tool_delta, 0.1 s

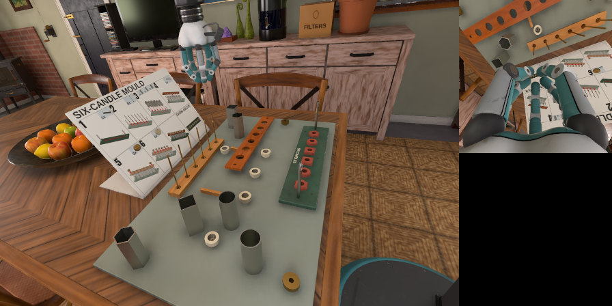R -104 187 707, 0 100 0, -99 0 15, 18, tips 0 -17 147, 16 -5 146, 10 13 146, -10 14 147, -16 -5 146. Base. Camera 455, -7 56 83, 99 12 0

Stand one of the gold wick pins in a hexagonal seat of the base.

R501500511500500500501t500500500i500500500m500500500r500500500l500500500 B500500500
